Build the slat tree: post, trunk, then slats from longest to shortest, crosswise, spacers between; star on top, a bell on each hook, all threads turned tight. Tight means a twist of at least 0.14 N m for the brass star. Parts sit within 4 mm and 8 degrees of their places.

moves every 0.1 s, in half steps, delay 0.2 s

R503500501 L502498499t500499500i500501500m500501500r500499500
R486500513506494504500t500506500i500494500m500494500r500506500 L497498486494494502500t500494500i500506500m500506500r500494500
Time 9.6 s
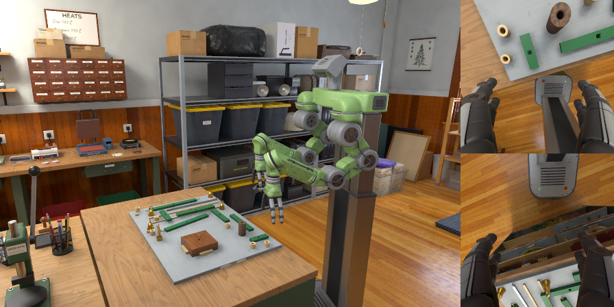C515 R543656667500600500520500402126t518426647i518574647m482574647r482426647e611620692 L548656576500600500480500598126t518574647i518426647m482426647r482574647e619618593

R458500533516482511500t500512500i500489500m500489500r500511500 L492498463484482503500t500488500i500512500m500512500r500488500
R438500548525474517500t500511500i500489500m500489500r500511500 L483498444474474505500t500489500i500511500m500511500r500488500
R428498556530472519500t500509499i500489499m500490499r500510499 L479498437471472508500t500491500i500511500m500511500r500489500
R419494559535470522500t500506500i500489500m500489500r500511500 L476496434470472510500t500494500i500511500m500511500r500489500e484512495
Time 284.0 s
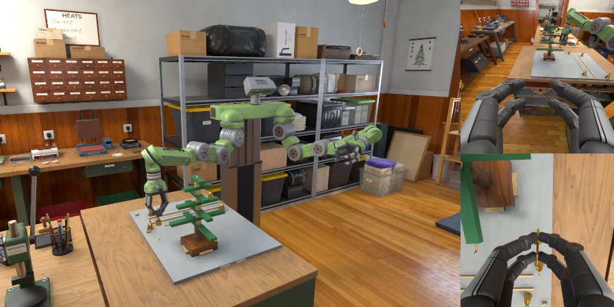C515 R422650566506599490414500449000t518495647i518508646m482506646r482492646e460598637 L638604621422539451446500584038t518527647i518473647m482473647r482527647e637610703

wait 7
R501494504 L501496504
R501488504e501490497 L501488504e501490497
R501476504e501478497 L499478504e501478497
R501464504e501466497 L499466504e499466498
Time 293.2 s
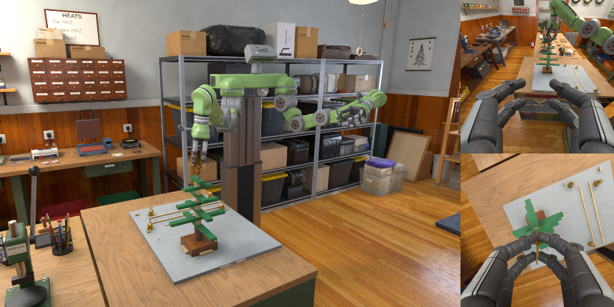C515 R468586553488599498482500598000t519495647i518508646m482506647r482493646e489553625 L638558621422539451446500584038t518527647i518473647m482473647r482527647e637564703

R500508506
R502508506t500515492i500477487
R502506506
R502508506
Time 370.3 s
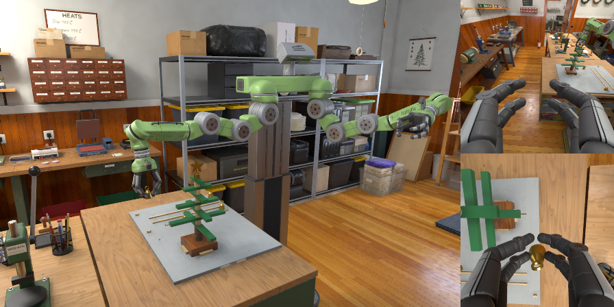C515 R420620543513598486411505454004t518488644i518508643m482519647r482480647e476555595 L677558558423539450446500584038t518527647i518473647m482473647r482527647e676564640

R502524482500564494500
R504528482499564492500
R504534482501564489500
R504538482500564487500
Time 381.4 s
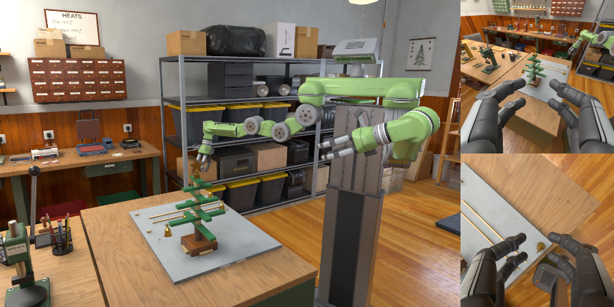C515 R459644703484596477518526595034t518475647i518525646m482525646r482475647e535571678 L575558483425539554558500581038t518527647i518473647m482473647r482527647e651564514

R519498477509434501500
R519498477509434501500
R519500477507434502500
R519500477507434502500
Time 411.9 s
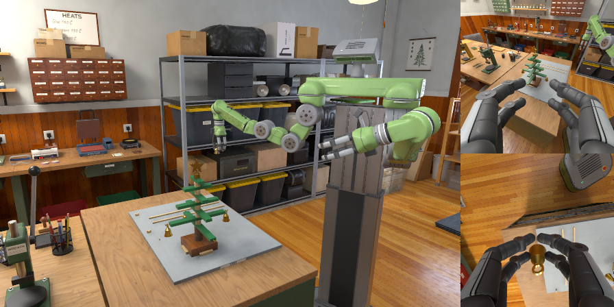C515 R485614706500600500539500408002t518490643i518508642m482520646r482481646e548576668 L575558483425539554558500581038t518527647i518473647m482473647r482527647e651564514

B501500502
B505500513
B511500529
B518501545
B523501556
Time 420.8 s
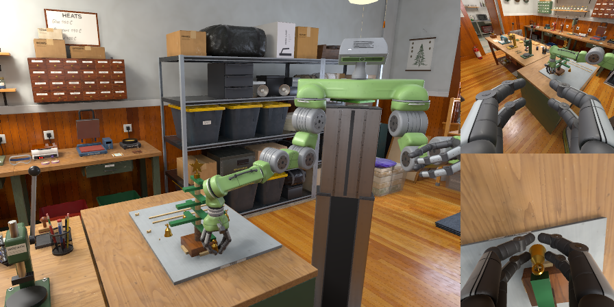C515 R488665516500600501406500466010t518486644i518512644m482520646r482480646e547589564 L624558445411539522523500597038t518527647i518473647m482473647r482527647e683564503

hold
Ri500504500
Ri500502500
hold
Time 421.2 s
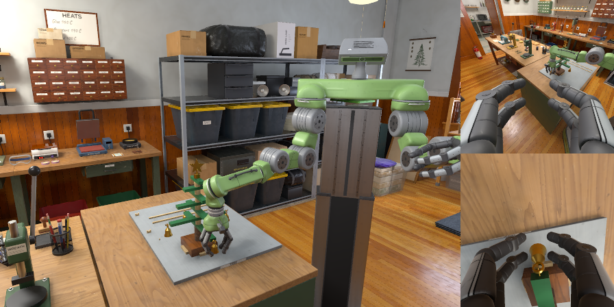C515 R488665516500600501406500466035t518474646i518525647m482526646r482474646e547589564 L624558445411539522523500597038t518527647i518473647m482473647r482527647e683564503

Rm500499500
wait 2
R511496484t500498500i500503500m500502500r500498500e502506489 Le499496496
R520488466
R527472455
R532454451
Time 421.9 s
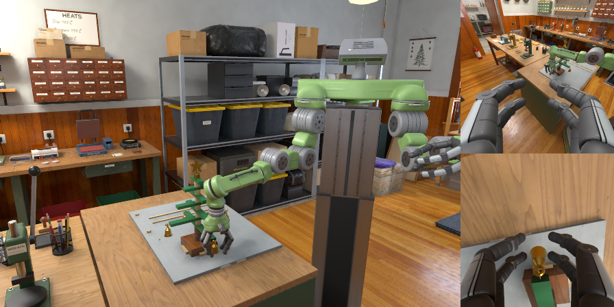C515 R490664512500600501406500466039t518473646i518527647m482527646r482473646e548590562 L624558445411539522523500597038t518527647i518473647m482473647r482527647e683564503

R542440454m500501500
R547432459
R545448470
R535468480
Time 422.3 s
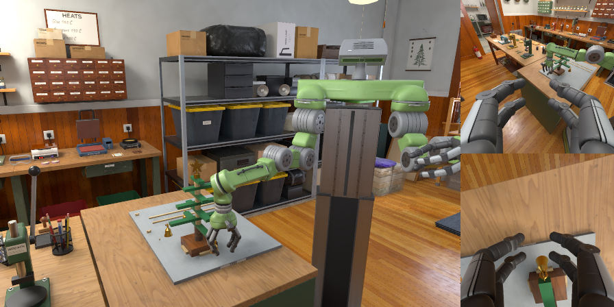C515 R498652502499600501406500466040t518472646i518528647m482528646r482472646e551584558 L624558445411539522523500597038t518527647i518473647m482473647r482527647e683564503

R520486491
hold
hold
R501498502500500500500
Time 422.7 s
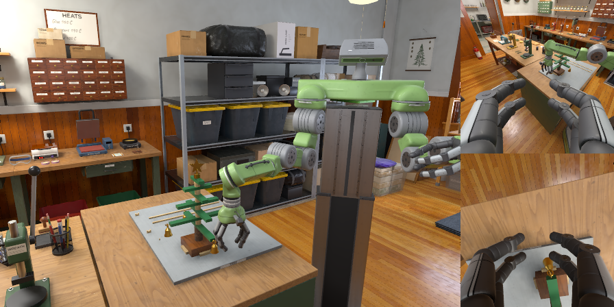C515 R502648499500600501406500466040t518472646i518528647m482528646r482472646e554582557 L625558445411539522523500597038t518527647i518473647m482473647r482527647e683564503

R501498504
hold
hold
hold
hold
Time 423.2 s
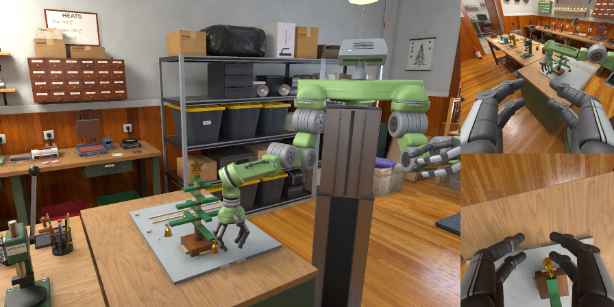C515 R502648499500600501406500466040t518472646i518528647m482528646r482472646e554582557 L624558445411539522523500597038t518527647i518473647m482473647r482527647e683564503

hold
hold
hold
hold
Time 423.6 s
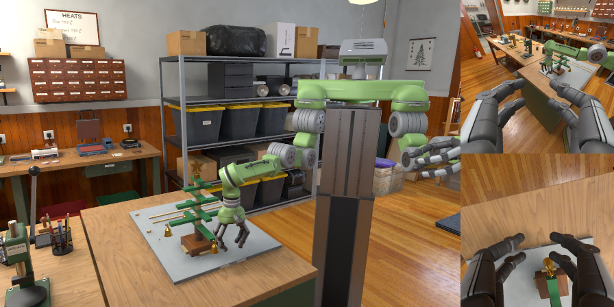C515 R502648499500600501406500466040t518472646i518528647m482528646r482472646e554582557 L624558445411539522523500597038t518527647i518473647m482473647r482527647e683564503

hold
hold
hold
hold
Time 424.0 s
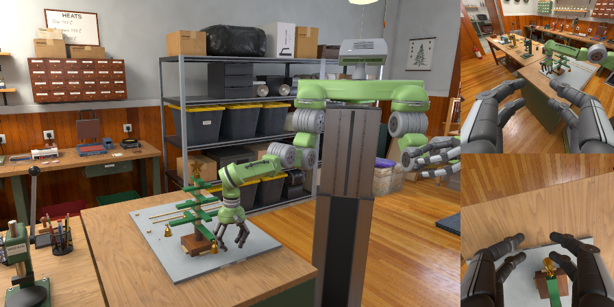C515 R502648499500600501406500466040t518472646i518528647m482528646r482472646e554582557 L624558445411539522523500597038t518527647i518473647m482473647r482527647e683564503

done
